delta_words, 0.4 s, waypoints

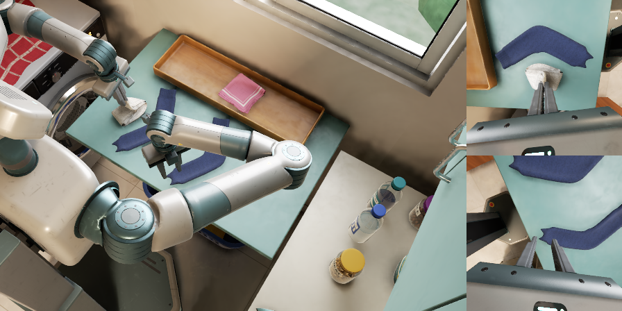R -128 1276 616, 2 100 0, 87 -2 49, 39. L -302 1269 864, 7 99 10, -43 12 -89, 4. Base. Camera 2205, 4 88 47, 100 -5 0

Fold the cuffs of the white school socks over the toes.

R right 0 L left 19 down 35 near 38 tipaway 3 cw 8 tipright 1 open 32 B500500500
